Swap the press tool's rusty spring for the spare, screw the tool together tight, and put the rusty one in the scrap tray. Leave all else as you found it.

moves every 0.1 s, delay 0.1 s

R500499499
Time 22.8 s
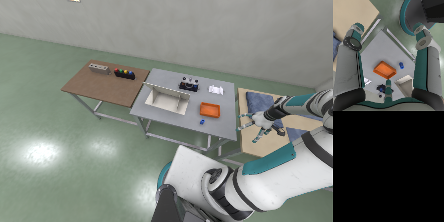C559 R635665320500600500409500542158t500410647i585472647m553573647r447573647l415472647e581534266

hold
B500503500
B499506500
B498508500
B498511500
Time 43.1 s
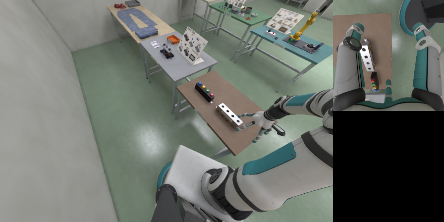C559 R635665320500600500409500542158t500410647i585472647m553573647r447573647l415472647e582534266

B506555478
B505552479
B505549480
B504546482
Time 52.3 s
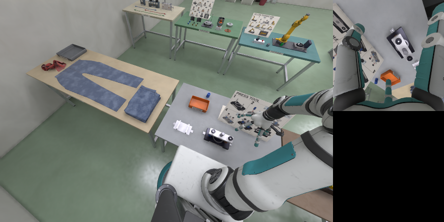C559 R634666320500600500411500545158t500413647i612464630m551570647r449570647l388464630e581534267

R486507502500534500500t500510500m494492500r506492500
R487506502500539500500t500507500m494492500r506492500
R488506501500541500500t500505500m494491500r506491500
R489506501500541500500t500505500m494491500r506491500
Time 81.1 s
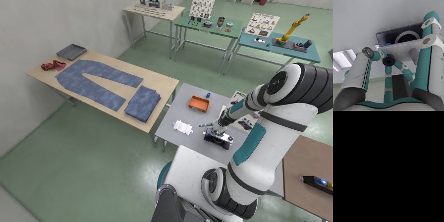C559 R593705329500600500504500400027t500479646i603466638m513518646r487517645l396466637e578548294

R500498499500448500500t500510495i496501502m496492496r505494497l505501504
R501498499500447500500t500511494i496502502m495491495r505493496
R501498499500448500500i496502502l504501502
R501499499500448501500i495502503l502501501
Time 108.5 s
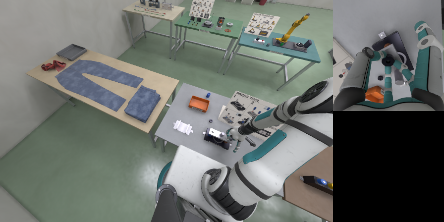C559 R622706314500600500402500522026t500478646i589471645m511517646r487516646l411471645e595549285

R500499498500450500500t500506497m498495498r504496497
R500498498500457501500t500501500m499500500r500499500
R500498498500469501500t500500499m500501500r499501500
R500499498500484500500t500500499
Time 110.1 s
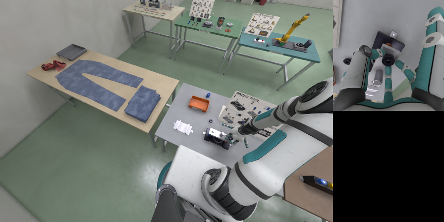C559 R622706315500600500419500441038t500473646i609465633m515522647r484522647l392465633e595549285

R500497499500528500500l497499498
R499497499500541500500
R499497499500548500500
R500498499500551500500r499501500
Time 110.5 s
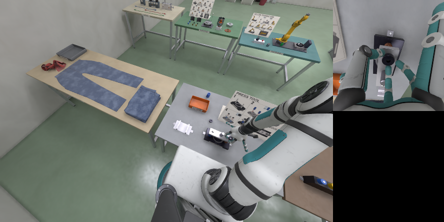C559 R622705315500600500403500474037t500473646i612463629m515522647r485521647l387463629e595549284

R500499499500552500500
R500499499500553500500i500500499
R500499499500553499500
R500499499500552499500i501500499
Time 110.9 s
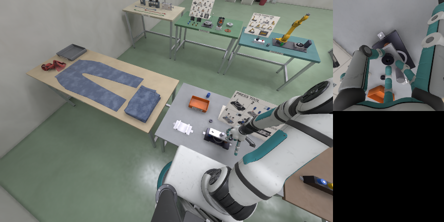C559 R622705315500600500412500548038t500473646i612463630m515522647r484522647l387463629e595549284

R500500499500552500500
R500500499500552500500i502499498
R500499499500553500500i504499496m501501500
R499499499500554500500i503499497
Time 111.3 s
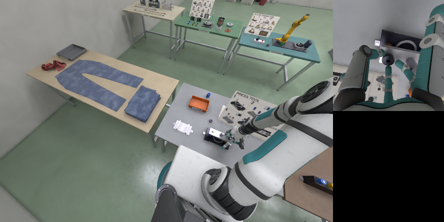C559 R622705315500600500470500595038t500473646i610464631m515521647r484522647l387463629e595549284

R500499499500555500500
R500500499500555500500i503499497
R500499499500555500500
R500499499500555500500
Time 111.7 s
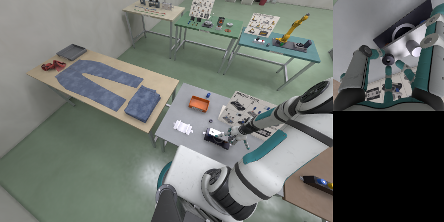C559 R622705315500600499548500588038t500473646i611464631m516522647r484522647l387463629e595549284

R500499499501554500500
R500500499501553500500
R500499499500553500500
R500499499500553500500
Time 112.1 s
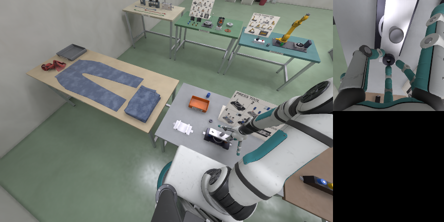C559 R622705315500600500596500527038t500473646i611464631m516522647r484522647l387463629e595549284

R500499499500552500500
R500500498500552500500
R500499499500552500500
R499499499500552500500
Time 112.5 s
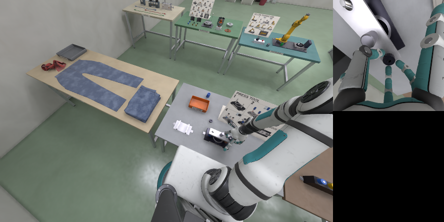C559 R622705315500600500588500452038t500473646i611464631m516522647r484522647l387463629e595549284

R499499499500552500500
R500500499500552500500
R500500499500553500500
R500501499500553500500i501500499r500499500
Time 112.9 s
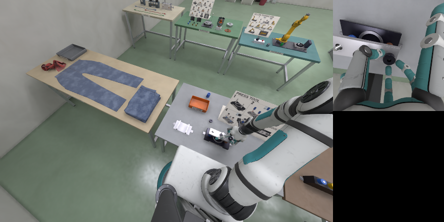C559 R622705315500600500529500404038t500473646i611464631m516522647r484522647l387463629e595549284

R500501499500548500500t500503500m497497500r503496500
R500501499500541500500t500504500m497496500
R500501499500528500500t500504500i502499498m497496500r504496500
R500500499500513499500t500504500m497496500r503497500
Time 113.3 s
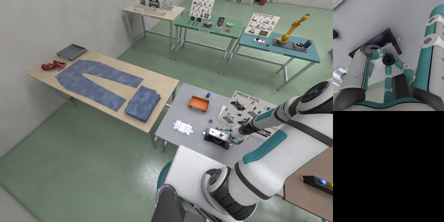C559 R622705315500600500460500408033t500475646i610464632m514520647r486520647l387463629e595549284

Rt500502499m499498499r501498499
Rt500506497i499500500m497495497r503495497l502501502
Rt500510494i496501503m494492494r506492494l505502505
R500499499500490500500t500512494i494502505m493491495r506491495l507502506
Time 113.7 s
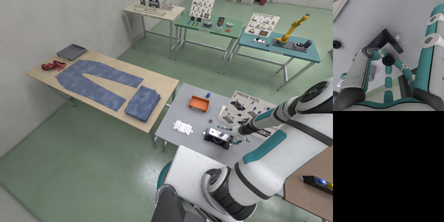C559 R622706315500600500450500413028t500477646i611464631m513518647r488517647l388464630e595549285

R500499499500476500500i495502504l507502506
R500499499500463500500i497501503m494491495l506502505
R500499499500454500500i498501501r507492495l506502505
R499499499500449501500i499500500m495491495
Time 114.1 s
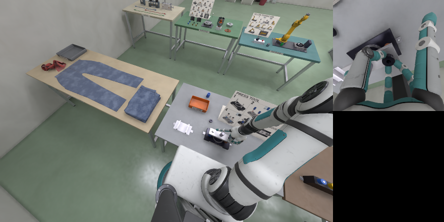C559 R622706315500600500479500402026t500478646i601467639m512517646r488516646l395466636e595549285

R499499499500447501500i498501501
R499499499500447500500i495502503
R499498499500447500500i494502504l501500501
R499498499500448500500
